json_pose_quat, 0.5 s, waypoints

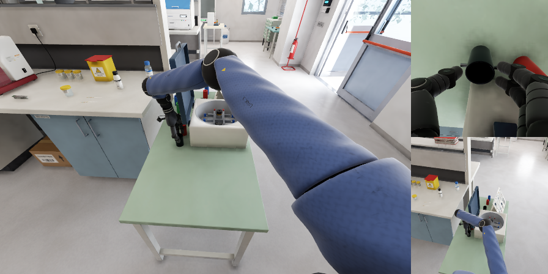R 951 -5 79, -6 -21 -98, 98 -20 -1, 61, tips 0 -42 177, 15 41 178, -15 41 178. Base. Head -11 40. Camera 142 -18 738, 75 -15 -65, -19 -98 0
{"arm": {"position": [0.951, -0.005, 0.079], "rotation": [0.064, 0.769, 0.630, -0.088], "gripper": 0.061, "thumb": [0.000, -0.042, 0.177], "index": [0.015, 0.041, 0.178], "middle": [-0.015, 0.041, 0.178]}, "base": [0.000, 0.000, 0.000], "head": [-0.192, 0.698]}

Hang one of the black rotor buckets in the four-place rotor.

{"arm": {"position": [0.952, -0.005, 0.080], "rotation": [0.064, 0.769, 0.630, -0.087], "gripper": 0.050, "thumb": [0.000, -0.037, 0.177], "index": [0.015, 0.036, 0.178], "middle": [-0.015, 0.036, 0.178]}, "head": [-0.190, 0.698]}
